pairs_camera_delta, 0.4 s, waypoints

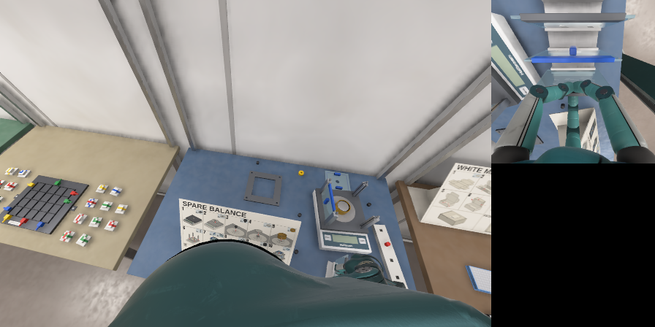R 345 384 649, 0 59 81, -81 48 -35, 1, tips 0 -6 150, 6 3 151, -12 7 152. Base. Camera 875, 0 -59 -81

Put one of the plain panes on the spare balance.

position x=+10 y=-72 z=-91 rotation rx=-4.3 ry=-3.8 rz=-10.2 grip=+26 thumb thumb_x=+0 thumb_y=+21 thumb_z=-15 index index_x=-29 index_y=-17 index_z=-27 middle middle_x=+33 middle_y=-18 middle_z=-27 | base forward=+0 left=+0 turn_left=+0.0
